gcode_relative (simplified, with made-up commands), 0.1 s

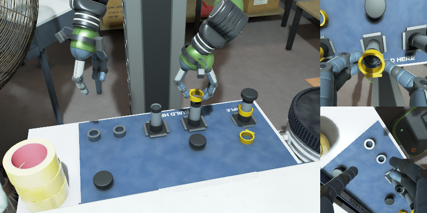R 409 -276 197, 0 0 -100, -84 54 0, 52, tips 0 -35 146, 12 34 147, -12 34 147. L 422 7 125, 2 4 -100, -26 -97 -4, 32, tips 0 23 144, 12 -26 146, -12 -26 146. Base. Camera 1112 -255 663, -76 17 -63, 22 98 0

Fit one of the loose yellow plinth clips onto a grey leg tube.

T1 G91 G1 X0.0 Y0.0 Z0.0 A0.0 B0.0 C0.0 S51.9
T2 G91 G1 X0.1 Y0.2 Z-2.8 A-0.2 B0.1 C0.3 S16.9
